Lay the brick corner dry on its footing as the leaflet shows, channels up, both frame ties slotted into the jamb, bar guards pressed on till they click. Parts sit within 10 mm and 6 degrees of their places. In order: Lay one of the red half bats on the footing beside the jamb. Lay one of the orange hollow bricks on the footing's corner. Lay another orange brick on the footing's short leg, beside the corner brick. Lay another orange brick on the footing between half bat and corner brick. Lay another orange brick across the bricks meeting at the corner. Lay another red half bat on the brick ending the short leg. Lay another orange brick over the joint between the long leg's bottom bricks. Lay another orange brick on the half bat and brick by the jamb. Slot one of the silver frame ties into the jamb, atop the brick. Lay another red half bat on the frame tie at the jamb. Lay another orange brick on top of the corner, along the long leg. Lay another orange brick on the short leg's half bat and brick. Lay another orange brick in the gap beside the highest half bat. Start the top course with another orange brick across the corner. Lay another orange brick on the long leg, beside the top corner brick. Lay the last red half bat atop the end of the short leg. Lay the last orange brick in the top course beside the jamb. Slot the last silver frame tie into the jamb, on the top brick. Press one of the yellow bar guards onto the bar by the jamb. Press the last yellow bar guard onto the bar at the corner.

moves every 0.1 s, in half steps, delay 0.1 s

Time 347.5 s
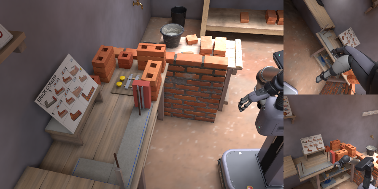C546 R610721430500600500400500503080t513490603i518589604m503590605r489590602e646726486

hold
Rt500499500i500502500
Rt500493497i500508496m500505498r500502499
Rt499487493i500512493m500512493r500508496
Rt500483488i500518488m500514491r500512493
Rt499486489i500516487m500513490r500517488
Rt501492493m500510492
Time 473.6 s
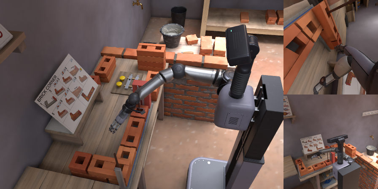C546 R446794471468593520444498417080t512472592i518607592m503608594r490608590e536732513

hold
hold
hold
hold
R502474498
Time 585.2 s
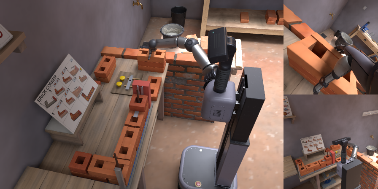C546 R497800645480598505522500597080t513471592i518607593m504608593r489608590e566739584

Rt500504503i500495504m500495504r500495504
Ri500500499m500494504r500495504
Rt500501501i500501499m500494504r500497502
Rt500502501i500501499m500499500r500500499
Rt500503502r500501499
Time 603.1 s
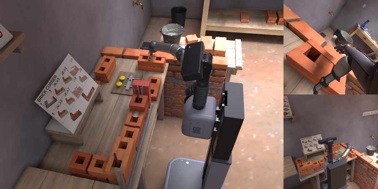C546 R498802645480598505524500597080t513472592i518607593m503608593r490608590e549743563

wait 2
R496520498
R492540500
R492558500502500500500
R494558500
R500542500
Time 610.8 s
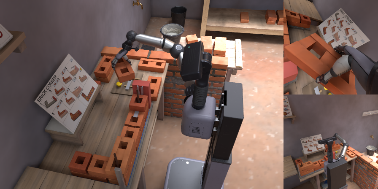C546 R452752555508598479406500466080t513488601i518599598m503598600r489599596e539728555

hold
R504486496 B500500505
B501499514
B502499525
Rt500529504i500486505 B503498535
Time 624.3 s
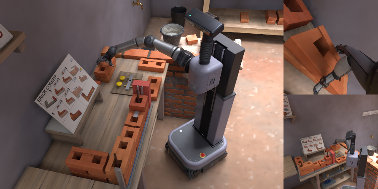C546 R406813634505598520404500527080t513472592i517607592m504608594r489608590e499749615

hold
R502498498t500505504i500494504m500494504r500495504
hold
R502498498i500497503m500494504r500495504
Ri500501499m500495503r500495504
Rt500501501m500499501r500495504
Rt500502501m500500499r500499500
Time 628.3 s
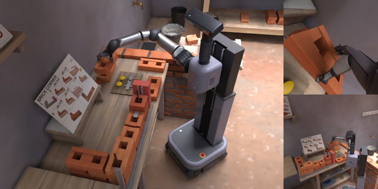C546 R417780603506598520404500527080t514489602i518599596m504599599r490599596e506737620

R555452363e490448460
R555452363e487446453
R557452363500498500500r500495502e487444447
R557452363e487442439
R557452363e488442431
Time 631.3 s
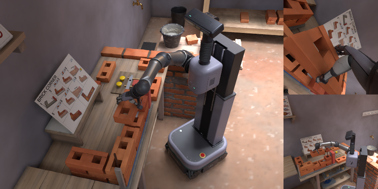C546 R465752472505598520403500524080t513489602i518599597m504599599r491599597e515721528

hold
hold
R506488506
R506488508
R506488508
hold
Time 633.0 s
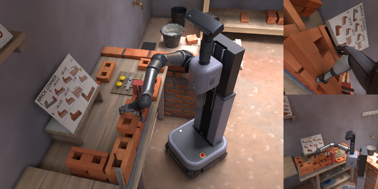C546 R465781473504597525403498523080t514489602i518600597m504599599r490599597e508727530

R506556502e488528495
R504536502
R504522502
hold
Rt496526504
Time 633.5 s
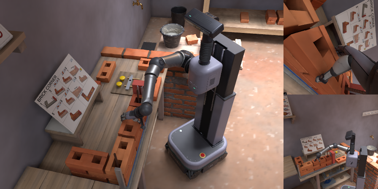C546 R465793473504597525403498523080t514489602i518600597m504599599r490599597e506731529

R504492500
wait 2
R504500502t499513503i500495502m500495501r500497501
Rt501500500i500500501m501500500r501500500
Rt500499499i500502499m500502499r500502499
Rt502497499i500502498m500503498r500503498
Rt499497499i500503497m499504497r500504497
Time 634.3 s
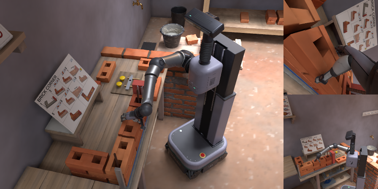C546 R465793474504597524403498523080t515487601i518602596m504601598r491600596e506731529

Rt499492496i500505496m500506496r500507495
Rt495490494i500506496m500505497r499506495
Rt497490494i500504498m500503498r499504497
Rt500493495i500500501
Rt501495496
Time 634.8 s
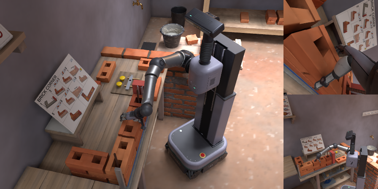C546 R465793474504597525403498523080t512473593i518608592m504607594r490608590e506731529

R502484500
R502460500
R497430512
R490406533
R478410565498500500500e484438571
R465440598496500500500e469438602
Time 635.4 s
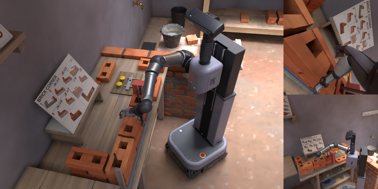C546 R464783476503597525403497523080t513472592i518607593m504607594r490608590e507724534

R457478623494498500500e459450622
R453506637494498500500e461462630
R451520639494500500500e465474632
R453526639494500500500e471484630
R453528639494500500500e477494627
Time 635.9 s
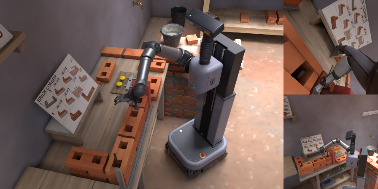C546 R455780500503598521403498523080t513472592i518607593m504607594r490608590e499716559

R453528639494500500500e485502627
R452528641494500500500e491510627
R451528639494500500500e497518624
R451528639494500500500e501524624
R451528639e507532622
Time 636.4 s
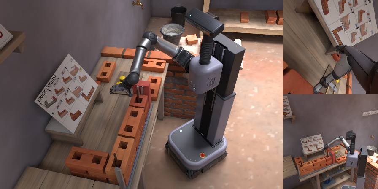C546 R445786528502599516403499522080t513472592i518607593m504607594r490608590e497718584

R451528639494500500500
R453530639
R451528637494500502500
R451528637494500502500e528558603
R451528637494498502500e529566599
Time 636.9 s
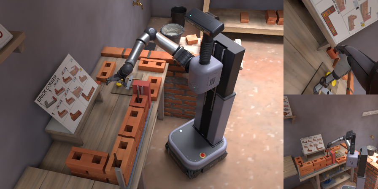C546 R435791556502599512403499522080t513472592i518607593m504607594r490608590e501726606

R451528639494498502500e531572590
R451528639e532574580
R451530639496500502500
R451530637494500500500
R451530637494500500500e525584547
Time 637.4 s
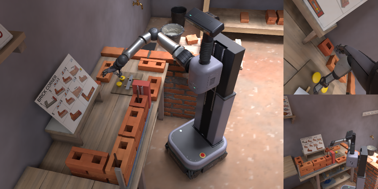C546 R425797584501600508402499521080t513472592i518607593m504607594r490608590e507741622

R451528639494500500500e518582535
R451528639496500502500e513564523
R452528641496500502500e502534508
R452530641494500502500
R451532637
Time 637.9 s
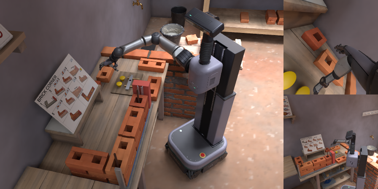C546 R415803611501600503402500521080t513472592i518607593m504607594r490608590e509752627

R453536629494500502500
R460542606
R472550570
R484548537
hold
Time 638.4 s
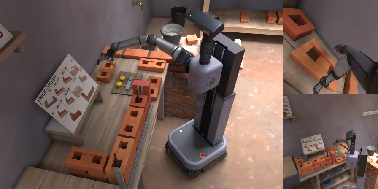C546 R407813633501600500402501521080t513472592i518607593m504607594r490608590e501751619

hold
hold
hold
hold
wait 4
R502500494
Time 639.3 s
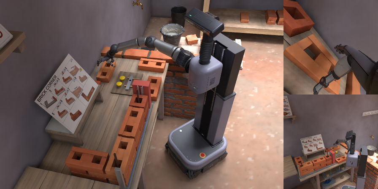C546 R406816634500600500402500521080t513472592i518607593m504607594r490608590e501752618

R502500492
hold
hold
hold
R500518498
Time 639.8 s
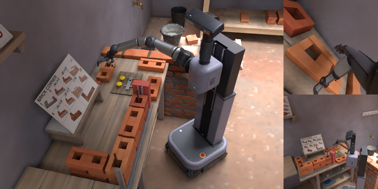C546 R406816634500600500402500521080t513472592i518607593m504607594r490608590e501752618

R498536498
R498552498500500502500
R500554498
R502538498
hold
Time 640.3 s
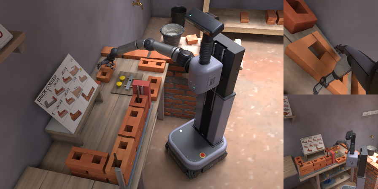C546 R406825633500600500402500521080t513472592i518607593m504607594r490608590e498756615

R504506500
hold
hold
hold
Rt500505504i500494505m500495504r500494504
hold
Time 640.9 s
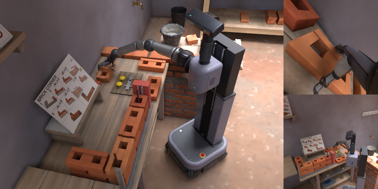C546 R406826634499600500402499521080t513472592i518606594m504606595r490607591e498757615

Ri500493505m500495504r500495504
R502498498i500498501m500495504r500496503
Rt500501501m500495504r500495503
Rt500502501m500499500r500499501
Rt500503502
Rt500503502
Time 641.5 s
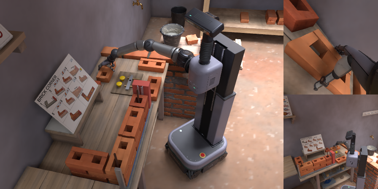C546 R406826634499600500402499521080t513479597i518604596m504601599r490602595e498757615

Rt500503502
Rt500503502r500499500
Rt500503501
Rt500502501
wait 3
Rt500503501i499494503m500497501
Rt501515504i499487506m500493502r500497501
Rt501528506i499480508m500489503r500495502
Rt502530505i500479507m500489503r500495502
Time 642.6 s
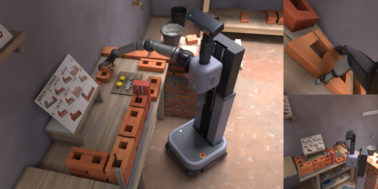C546 R406825634499600500402499521080t513488601i518601597m504600599r489601595e498757615

R504496498m500489503
R504494498t501527504
R504492498r500495502
R504488498m500488503
R504486498
R504480498
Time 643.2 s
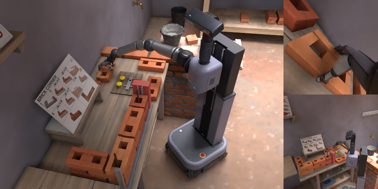C546 R405825634499600500402499521080t513490602i518600597m504599599r489600596e498756615

R506474498
R506458498500500500500
R504436498
R504406492500498500500t498528504m500491501r501497502
R505368482500496502500
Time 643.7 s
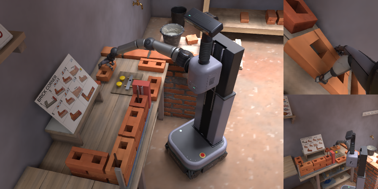C546 R406819634500600500402500520080t515489601i518599598m504598600r489599596e500753617

R510354463500490502500
R517352441500482502500t498528504r500495502
R521368415502474502500e532474528
R526386392502468500500
R527398378502462502500
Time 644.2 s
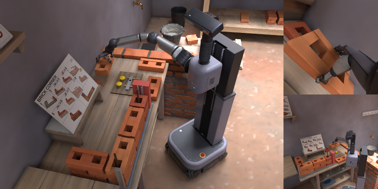C546 R408796622500600500400500508080t513488601i518599598m504598600r490599597e506746623

R529406372500460502500
R531410370500458502500
R531412368500458500500
R531414368500458500500
R531414368500460500500t497529504i500483506r501496502
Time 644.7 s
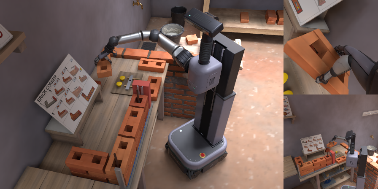C546 R412781597500600500402500481080t513488601i518599598m504598600r490599597e507741623

R531416368500460502500
R531416370500460502500e484460465
R531416370498460500500e482460459
R531416370498460500500r500494502e479460453
R531416370498460500500e479454445
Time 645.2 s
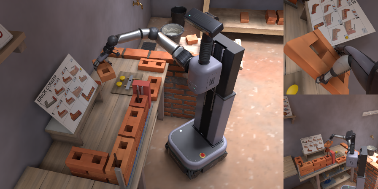C546 R417767572500600500411500455080t512488601i518599598m504598600r490599597e504733615

R531416370500458502500e479454437
R531416372500458502500e480458433
R531416372500460502500e478460425
R531420372498460500500e480464419
R531426372498460500500
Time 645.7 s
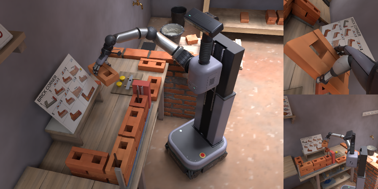C546 R422752546500600500427500432080t512488601i518599598m504598600r490598597e500724602

R528452390498466500500t499529504m500490502r500496502
R522490425500476502500
R514514463
R507516490
hold
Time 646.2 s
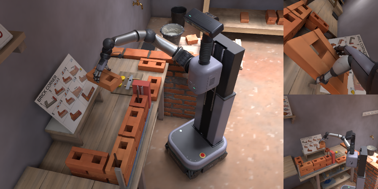C546 R425751531501600500439500421080t513488601i518599598m504598600r490599597e497722593

R506492500
hold
hold
R506488500
hold
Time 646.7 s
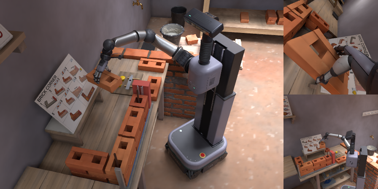C546 R425752531500600500439500421080t513488601i518599598m504598600r490599597e497723593

R508488502
R510486501
hold
R508486502i499484505r501495502
hold
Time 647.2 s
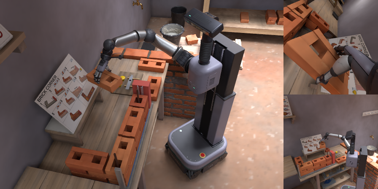C546 R425752532500600500439500421080t513488601i518599598m504598600r490599597e497723594

hold
B501501501
B506504507
B515512519
B525521534
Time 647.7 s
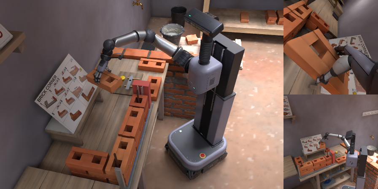C546 R425752527500600499441500419080t512488601i518598598m504598600r490598597e495723589

B535530548
Rt500530504i500485505r500496502 B542536558
B547541564
B549543567
B549543567
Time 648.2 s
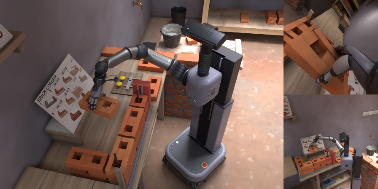C546 R424752465501600500459500409080t513488601i518599598m504598600r490599598e481722542

B545540564
B540535557
B533528546
B524520533
B514511518
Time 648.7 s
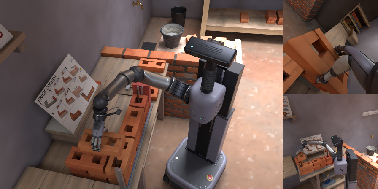C546 R436752411500600500476500403080t513488602i518599598m504598600r490599598e477722498

hold
hold
Rt498530504m499490502
hold
R508488494
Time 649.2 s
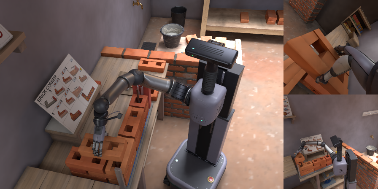C546 R436752409501600500477500403080t513488601i518599598m504598600r490599598e476723495

hold
hold
hold
R501494512496500506500
R499508520495500512500t497531503i501485505
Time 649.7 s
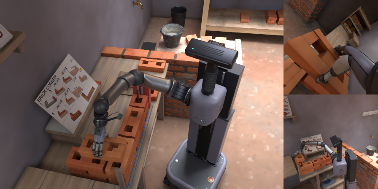C546 R436752409500600500477500403080t513488601i518599598m504598600r490599598e476723495

R499534522
R501560518496500508500
R502580508
R504586502
R506578498
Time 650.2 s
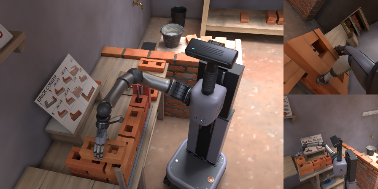C546 R435766411495600498477497403080t512488601i518599598m504598600r490599598e474727502

R506564498
R506546498
R506534498
R506522500
R506514500
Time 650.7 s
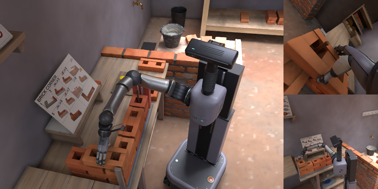C546 R435778410495600498477497403080t512488602i518599598m504598600r490599598e473730502

hold
hold
R504490502t499531503i500485505r500496501
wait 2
R504498502t500523504i500489504m500492501r500498501
Rt499508502i500496502m500497501r500499500
Rt500499500i500501500m500501500r500501500
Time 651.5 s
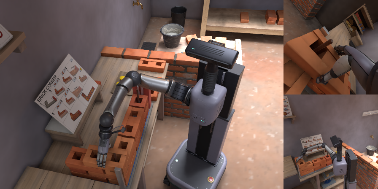C546 R435780410495600498477497403080t512487601i518600598m504599600r490599597e472730502

Rt499498499i500502499m500502499r500502499
Rt499498498i500503497m500503497r500503498
Rt501497498i500504496m500504496r500504496
Rt500489493i500508493m500508493r500507494
Rt500488493i500506496m499506496
Rt499492494i499502499
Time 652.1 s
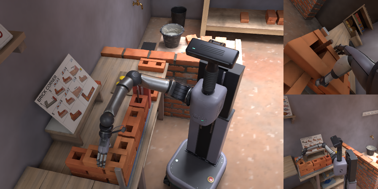C546 R435780410495600497477496403080t512478597i518607592m504606594r490606592e472730502

Rt501496497
R502496500t501498498
R502484500e498504502
R502470500
R502450500
R502436500
